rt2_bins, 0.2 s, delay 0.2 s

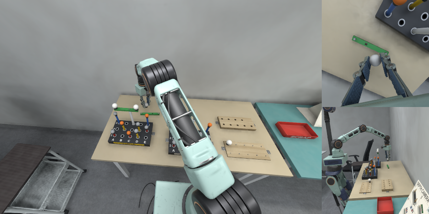R 610 291 110, -1 0 -100, -70 72 0, 29. Base. Camera -1 140 757, 67 5 -74, 7 -100 0

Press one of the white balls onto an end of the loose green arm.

0 128 128 128 128 128 128 255 130 137 128
